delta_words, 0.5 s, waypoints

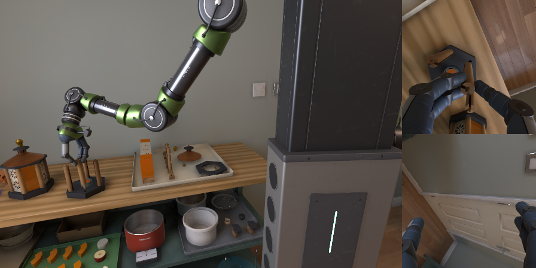R 551 240 1068, 9 54 84, 6 -84 53, 126, tips 0 -75 146, 12 74 147, -12 74 147. L -487 324 784, 2 100 3, -29 4 -96, 9, tips 0 14 145, 12 -12 146, -12 -12 146. Base. Camera 487, -1 29 96, 100 3 0

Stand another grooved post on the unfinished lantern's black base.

R right 0i500500500m500500500 L down 7 tipaway 0 close 9t500494498i500506498m500504498 B500499500
